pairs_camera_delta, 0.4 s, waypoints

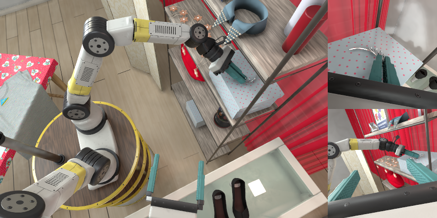R 40 146 538, 15 -87 46, 99 14 -6, 110. L 321 -122 807, 77 59 24, -51 80 -32, 6. Camera 1240, -8 -41 -91

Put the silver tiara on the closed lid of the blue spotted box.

R: position x=+0 y=+0 z=+0 rotation rx=+0.0 ry=+0.1 rz=+0.0 | L: position x=+0 y=+0 z=+1 rotation rx=-0.1 ry=+0.0 rz=+0.0 grip=+31
